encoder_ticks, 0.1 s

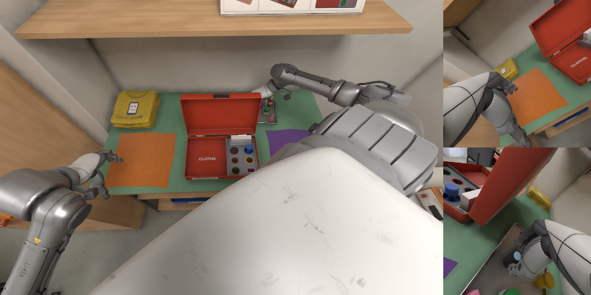R joints -3 67 -9 91 99 -57 -61, 462 -561 44, 0 0 -100, 62 78 0, 27, tips 14 26 134, 25 69 136, 6 69 135, -11 43 71. L joints 22 33 -41 139 26 -91 31, 478 98 190, 0 0 -100, -81 59 0, 104, tips 9 10 133, 25 -112 135, 6 -113 135, -11 -113 131. Torso joints 888. Base. Head -40 60. Camera 106 -45 711, 39 -32 -86, -64 -77 0
2009,2810,1946,3083,3173,1404,1353,27,14,26,134,25,69,136,6,69,135,-11,43,71,2294,2425,1582,3625,2348,1016,2404,104,9,10,133,25,-112,135,6,-113,135,-11,-113,131,888,0,0,2048,1595,2726

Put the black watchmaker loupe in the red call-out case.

2009,2810,1946,3083,3173,1404,1353,10,15,38,131,24,62,134,6,67,134,-11,43,68,2294,2425,1582,3626,2348,1015,2404,104,9,10,133,25,-112,135,6,-113,135,-11,-113,131,888,0,0,2048,1596,2726
